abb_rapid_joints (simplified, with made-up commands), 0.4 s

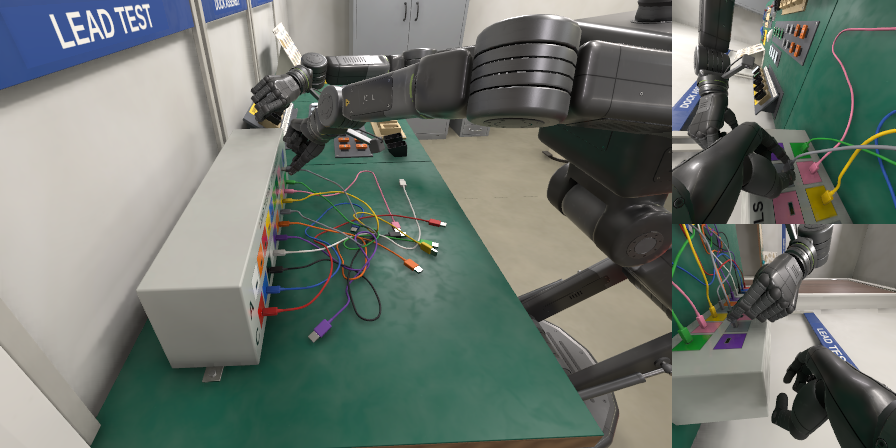R joints 82 40 -70 59 144 -39 -122, 734 -198 173, 80 29 -52, -9 92 38, 6, tips 17 31 106, 18 62 108, 6 43 74, -10 40 66, -21 39 59. L joints 107 7 -116 71 95 -19 -32, 643 -101 97, 60 -4 -80, -2 100 -6, 3, tips 15 -35 124, 16 -59 126, 7 -45 63, -10 -44 56, -22 -42 50. Torso joints 221. Base. Camera 572 623 431, -2 -83 -56, -100 4 -2
T_ROB_R: MoveAbsJ [82.2,40.2,-70.4,59.1,143.6,-38.9,-122.2], v10, fine, tool0;
T_ROB_R: g_MoveTo 6.3;
T_ROB_R: Set_thumb [17.2,31.5,106.4];
T_ROB_R: Set_index [17.8,62.4,107.8];
T_ROB_R: Set_middle [6.0,43.3,73.9];
T_ROB_R: Set_ring [-9.6,40.2,66.2];
T_ROB_R: Set_little [-21.4,38.7,59.3];
T_ROB_L: MoveAbsJ [107.2,7.4,-115.8,70.8,95.2,-18.9,-32.1], v10, fine, tool0;
T_ROB_L: g_MoveTo 2.5;
T_ROB_L: Set_thumb [15.2,-34.6,124.3];
T_ROB_L: Set_index [15.8,-59.0,125.6];
T_ROB_L: Set_middle [7.0,-45.2,62.8];
T_ROB_L: Set_ring [-10.5,-43.7,55.5];
T_ROB_L: Set_little [-22.1,-41.8,50.4];
Set_torso [221.0];
Set_base [0.0,0.0,0.0];

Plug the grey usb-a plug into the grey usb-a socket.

T_ROB_R: MoveAbsJ [82.2,40.2,-70.4,59.0,143.6,-38.9,-122.2], v10, fine, tool0;
T_ROB_R: g_MoveTo 6.1;
T_ROB_R: Set_thumb [17.4,30.9,106.5];
T_ROB_R: Set_index [17.9,62.5,107.5];
T_ROB_R: Set_middle [5.7,43.3,73.5];
T_ROB_R: Set_ring [-9.6,40.3,66.3];
T_ROB_R: Set_little [-20.9,38.8,58.9];
T_ROB_L: MoveAbsJ [106.7,7.2,-115.2,70.0,95.8,-19.3,-33.2], v10, fine, tool0;
T_ROB_L: g_MoveTo 0.0;
T_ROB_L: Set_thumb [18.1,-52.1,118.3];
T_ROB_L: Set_index [18.8,-40.5,118.6];
T_ROB_L: Set_middle [6.0,-45.2,61.8];
T_ROB_L: Set_ring [-10.6,-43.8,55.4];
T_ROB_L: Set_little [-22.3,-41.6,50.6];
Set_base [-0.1,0.1,0.0];
